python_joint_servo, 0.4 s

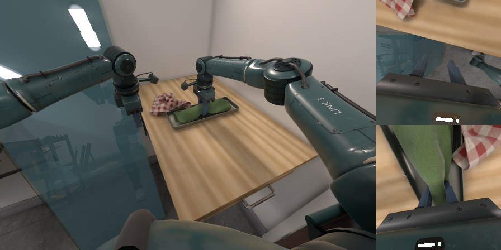R joints 94 20 -113 42 109 -79 -80, 631 -243 840, -1 0 -100, 99 15 -1, 28. L joints 91 14 -86 73 83 -91 -23, 554 41 915, 13 2 -99, -98 -14 -13, 49. Torso joints 316. Base. Head -16 42. Camera 110 -23 1251, 72 -20 -67, -27 -96 0
right.servo_j([1.634, 0.354, -1.974, 0.726, 1.901, -1.376, -1.397])
right.gripper.move(0.028)
left.servo_j([1.593, 0.239, -1.505, 1.268, 1.448, -1.596, -0.403])
left.gripper.move(0.049)
torso.move(0.316)
base.move(0.000, 0.000, 0.000)
head.move(-0.278, 0.731)

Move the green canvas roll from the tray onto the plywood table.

right.servo_j([1.650, 0.364, -1.972, 0.753, 1.895, -1.381, -1.382])
right.gripper.move(0.026)
left.servo_j([1.594, 0.240, -1.505, 1.269, 1.448, -1.596, -0.402])
